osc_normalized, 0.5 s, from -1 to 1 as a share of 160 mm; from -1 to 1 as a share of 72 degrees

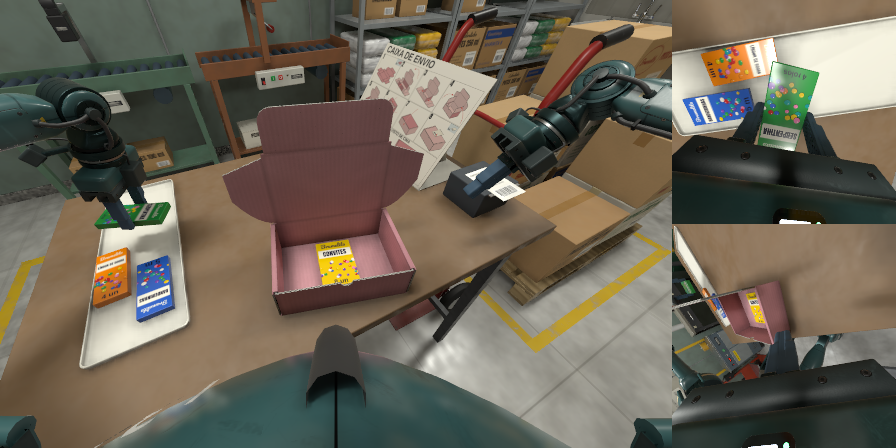R 478 -249 160, -12 63 -76, 15 -75 -65, 0. L 483 405 99, -3 15 -99, 99 11 -1, 53. Base. Head 0 46. Camera 110 0 450, 70 0 -72, 0 -100 0

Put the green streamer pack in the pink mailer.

[0.000, 0.000, 0.000, 0.000, 0.000, 0.000, 0.99, -0.314, -0.341, 0.049, -0.005, -0.003, -0.279, 0.15, 0.000, 0.000, 0.000, 0.000, 0.000]
